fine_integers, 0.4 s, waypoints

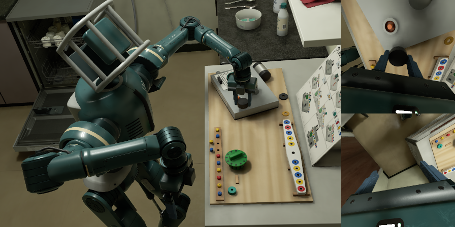R 382 -292 338, 0 0 -100, 0 100 0, 110. L 378 386 99, 1 0 -100, 100 4 1, 45. Base. Camera 709 -885 1236, -35 66 -66, 92 36 -13
38164,-29206,33835,-2,-31412,-14,11000,37817,38617,9888,21764,22632,90,4489,0,0,0

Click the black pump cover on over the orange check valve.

38166,-29213,33836,-2,-31416,-1,11000,34384,44206,9015,21770,22632,86,3503,-9,15,1
